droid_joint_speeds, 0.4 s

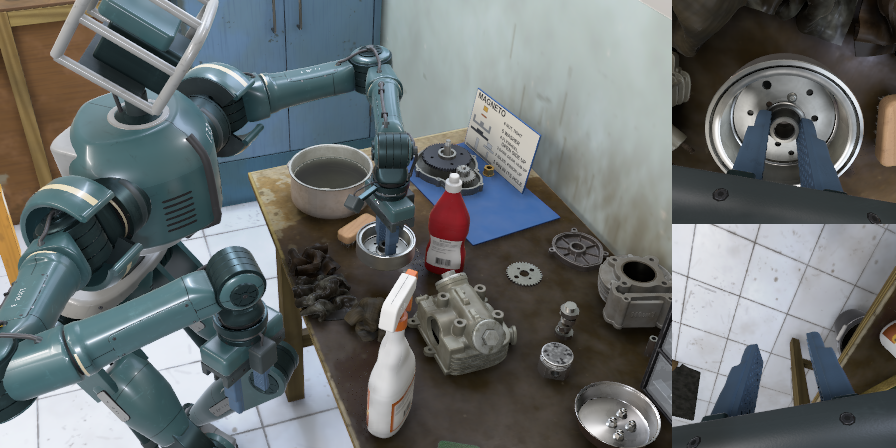R joints 111 69 -92 114 -77 102 -119, 389 -315 178, 1 0 -100, 25 97 0, 40. L joints 98 44 -94 111 96 -89 114, 423 163 92, -1 0 -100, -74 67 1, 24. Torso joints 253. Base. Camera 762 -902 1001, -30 73 -61, 92 38 0

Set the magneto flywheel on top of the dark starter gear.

[0.01, 0.00, 0.00, 0.00, 0.01, 0.01, 0.00, 0.64, 0.26, 0.40, 0.19, 0.22, 0.29, -0.32, -0.13, 1.00, -0.003, 0.000, 0.000, 0.000]
